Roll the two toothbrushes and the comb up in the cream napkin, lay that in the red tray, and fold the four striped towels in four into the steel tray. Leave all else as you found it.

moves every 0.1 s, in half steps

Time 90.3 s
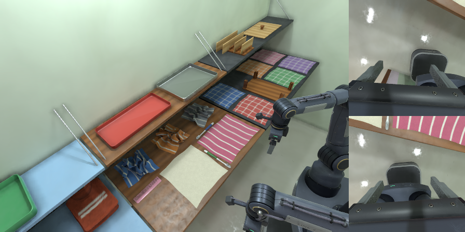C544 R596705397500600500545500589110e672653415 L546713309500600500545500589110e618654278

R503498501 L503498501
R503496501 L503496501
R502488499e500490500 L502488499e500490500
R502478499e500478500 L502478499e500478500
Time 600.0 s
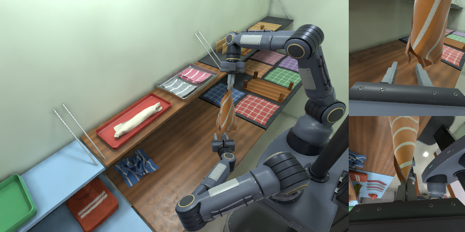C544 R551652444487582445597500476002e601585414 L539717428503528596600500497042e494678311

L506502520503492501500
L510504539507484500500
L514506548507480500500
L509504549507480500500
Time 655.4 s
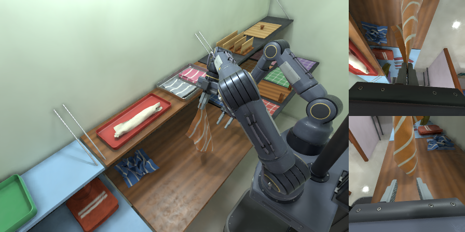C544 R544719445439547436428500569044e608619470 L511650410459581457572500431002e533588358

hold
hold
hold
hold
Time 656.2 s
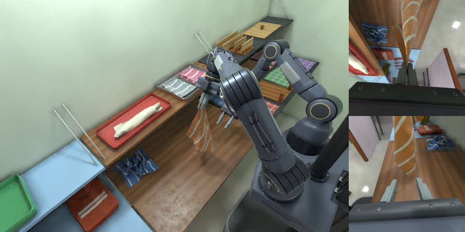C544 R544719445439547436428500569044e608619470 L511650410459581457572500431002e534588358

Le547478508
Le543484508
Le544484510
Le547486511
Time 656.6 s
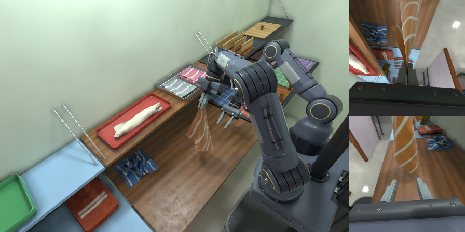C544 R544719445439547436428500569044e608619470 L511650410459581457572500431002e544583359

Le546488514
Le546492514
Le545492515
Le546494516
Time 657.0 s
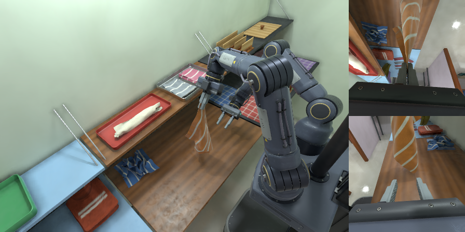C544 R544719445439547436428500569044e608619470 L511650410459581457572500431002e553581361

Le548496520
Le550500520
Le549502521
Le550504523
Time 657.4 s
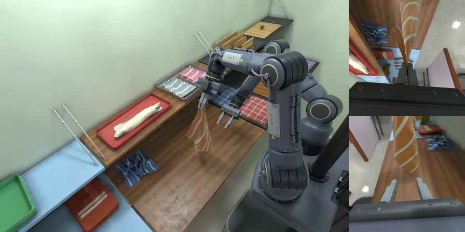C544 R544719445439547436428500569044e608619470 L511650410460581457572500431002e564581365

Le551506525
Le553510528
L501500497e552514531
Le553518533
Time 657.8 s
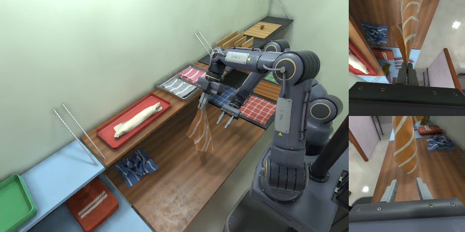C544 R544719445439547436428500569044e608619470 L511650410459581457572500431002e574582370

Le551520532
Le550524535
Le549528537
L501498497500504500500e544526529
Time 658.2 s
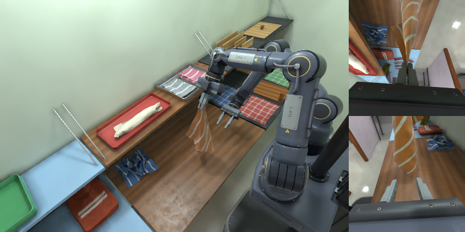C544 R544719445439547436428500569044e608619470 L511650410459581457572500431002e585587376

R499500498500498500500 L502498496500518500500e534508502
R498500497498496501500 L503498498500530500500
R497500495 L503498498501538502500
R495500496498498501500 L503500498501540502500
